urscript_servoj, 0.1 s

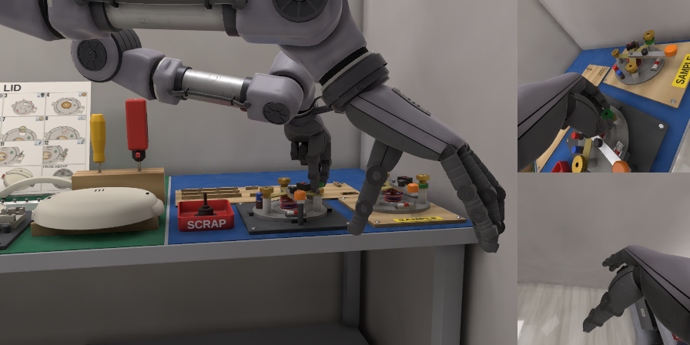R joints 28 -15 58 161 50 -170, 622 -8 113, 0 0 -100, 100 0 0, 96, tips 15 -12 123, 26 105 124, 5 106 125, -16 106 122, -40 102 103. L joints 6 9 73 -29 -78 91, 432 449 66, 0 0 -100, -6 -100 0, 14, tips 15 -32 124, 22 -63 125, 5 -59 125, -12 -42 56, -28 -40 51. Torso joints 756. Base. Camera 627 -523 253, -30 94 -17, 95 30 -1
servoj([0.4935, -0.2610, 1.0049, 2.8033, 0.8762, -2.9608]) # right
rq_move(0) # right
set_thumb([0.015, -0.012, 0.123]) # right
set_index([0.026, 0.105, 0.124]) # right
set_middle([0.005, 0.106, 0.125]) # right
set_ring([-0.016, 0.106, 0.122]) # right
set_little([-0.040, 0.102, 0.103]) # right
servoj([0.1095, 0.1574, 1.2827, -0.5020, -1.3652, 1.5913]) # left
rq_move(217) # left
set_thumb([0.015, -0.032, 0.124]) # left
set_index([0.022, -0.063, 0.125]) # left
set_middle([0.005, -0.059, 0.125]) # left
set_ring([-0.012, -0.042, 0.056]) # left
set_little([-0.028, -0.040, 0.051]) # left
set_torso([0.756])
set_base([0.000, 0.000, 0.0000])

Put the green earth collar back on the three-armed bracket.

servoj([0.1141, 0.1535, 1.2469, -0.5093, -1.3386, 1.6074]) # left
rq_move(255) # left
set_thumb([0.015, -0.041, 0.121]) # left
set_index([0.022, -0.059, 0.124]) # left
set_middle([0.005, -0.054, 0.123]) # left
set_little([-0.027, -0.040, 0.051]) # left
